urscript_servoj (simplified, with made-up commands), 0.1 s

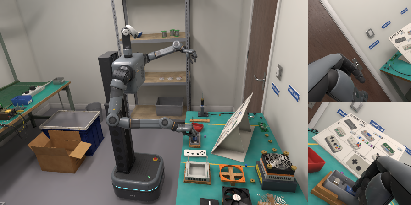R joints -15 28 -15 106 -12 -20 41, 552 -287 40, 51 7 -86, 86 1 51, 0, tips 23 44 81, 24 48 124, 6 44 75, -13 40 67. L joints -24 71 37 103 -72 52 151, 498 422 355, 37 -22 -90, -86 27 -42, 7, tips 16 -29 124, 25 -63 125, 6 -44 75, -13 -40 67. Torso joints 692. Base. Camera 646 -1534 910, -24 87 -44, 97 23 -8
right: servoj([-0.2565, 0.4887, -0.2567, 1.8527, -0.2113, -0.3545, 0.7223])
right: rq_move(255)
right: set_thumb([0.023, 0.044, 0.081])
right: set_index([0.024, 0.048, 0.124])
right: set_middle([0.006, 0.044, 0.075])
right: set_ring([-0.013, 0.040, 0.067])
left: servoj([-0.4113, 1.2398, 0.6516, 1.7933, -1.2518, 0.9069, 2.6345])
left: rq_move(236)
left: set_thumb([0.016, -0.029, 0.124])
left: set_index([0.025, -0.063, 0.125])
left: set_middle([0.006, -0.044, 0.075])
left: set_ring([-0.013, -0.040, 0.067])
set_torso([0.692])
set_base([0.000, 0.000, 0.0000])

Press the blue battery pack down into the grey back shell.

right: servoj([-0.2609, 0.4615, -0.2673, 1.8668, -0.2387, -0.3704, 0.7194])
right: set_thumb([0.024, 0.044, 0.080])
right: set_index([0.023, 0.048, 0.124])
right: set_ring([-0.013, 0.040, 0.068])
left: servoj([-0.4102, 1.2395, 0.6497, 1.7923, -1.2515, 0.9062, 2.6334])
left: rq_move(235)
left: set_index([0.025, -0.062, 0.125])
left: set_middle([0.006, -0.044, 0.074])
left: set_ring([-0.013, -0.041, 0.066])
set_base([0.000, 0.000, -0.0002])
